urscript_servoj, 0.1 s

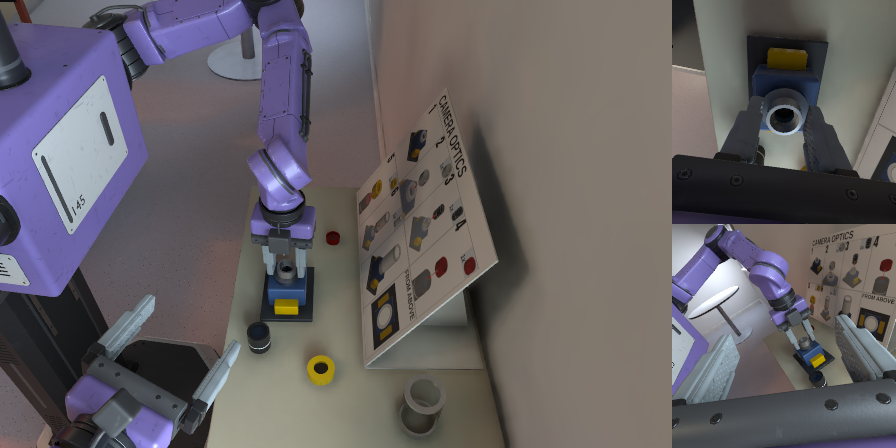R joints 146 126 45 127 123 82 -75, 368 -267 274, 24 97 -7, 93 -25 -26, 94. L joints 110 19 66 107 80 81 150, 413 6 78, 0 0 -100, 100 2 0, 41. Torso joints 702. Camera 555 -558 749, -8 71 -70, 99 13 3
servoj([2.5399, 2.1949, 0.7939, 2.2179, 2.1386, 1.4380, -1.3032]) # right
rq_move(0) # right
servoj([1.9151, 0.3255, 1.1551, 1.8728, 1.4012, 1.4196, 2.6243]) # left
rq_move(144) # left
set_torso([0.702])

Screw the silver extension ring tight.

servoj([1.9180, 0.3238, 1.1522, 1.8727, 1.4049, 1.4158, 2.5384]) # left
rq_move(188) # left
